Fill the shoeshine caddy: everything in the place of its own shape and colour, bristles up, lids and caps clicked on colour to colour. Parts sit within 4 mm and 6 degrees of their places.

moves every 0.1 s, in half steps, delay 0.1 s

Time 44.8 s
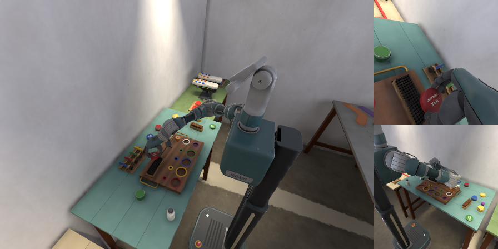C539 R461707431500600500401500487047t514514624i524576625m506577625r490543556l478542551e549659489

R492494606
R492494606
R490494607
R492496609
R492498609t502525495
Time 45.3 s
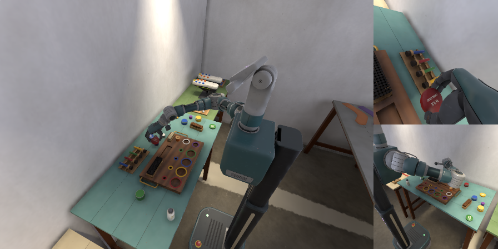C539 R459705461500600500401500487047t514514624i524576625m506577625r490543556l478542551e559652495

R492500606
R492502606
R492504606
R492508606e484494499
R491514604
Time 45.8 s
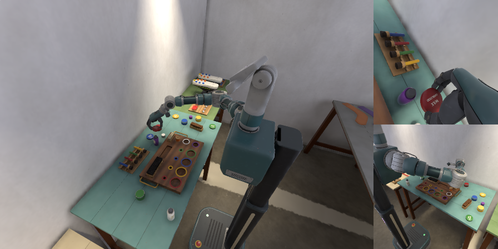C539 R456706492500600500401500487047t514514624i524576625m506577625r490543556l478542551e562649497

R492522603503500500500
R493534600
R496544581
R498554551
R501544524
